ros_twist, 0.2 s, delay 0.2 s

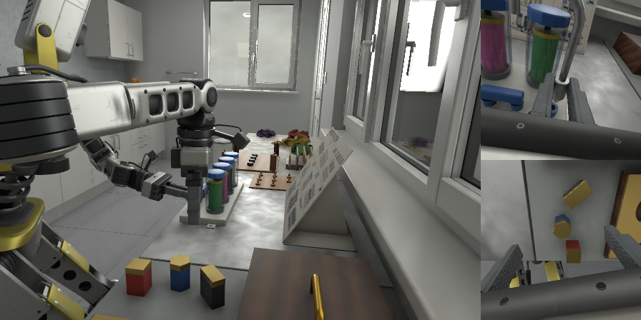R 330 -330 181, 0 0 -100, -30 -95 0, 110. L 386 2 85, 84 -50 -19, -51 -86 0, 18. Base. Camera 186 -909 420, 36 90 -24, 93 -37 3

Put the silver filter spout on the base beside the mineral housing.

right_twist: {linear: {x: 0.000, y: 0.000, z: 0.000}, angular: {x: 0.00, y: 0.00, z: 0.00}}
right_gripper: {position: 0.110}
left_twist: {linear: {x: 0.000, y: -0.005, z: 0.003}, angular: {x: -0.01, y: -0.01, z: 0.05}}
left_gripper: {position: 0.000}
cmd_vel: {linear: {x: 0.000, y: 0.000}, angular: {z: 0.00}}
